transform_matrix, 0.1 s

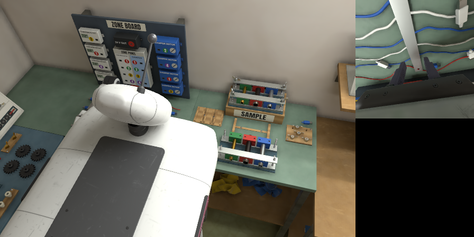R 680 384 901, 31 2 -95, -4 100 0, 46. Base. Camera -246 -286 2034, 60 24 -76, 29 -95 -8
matrix: -0.951 -0.037 0.307 0.680 -0.034 0.999 0.015 0.384 -0.307 0.004 -0.952 0.901; gripper: 0.046
base: 0.000 0.000 0.000

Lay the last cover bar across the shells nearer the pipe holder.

matrix: -0.956 -0.037 0.292 0.678 -0.037 0.999 0.007 0.384 -0.292 -0.004 -0.956 0.901
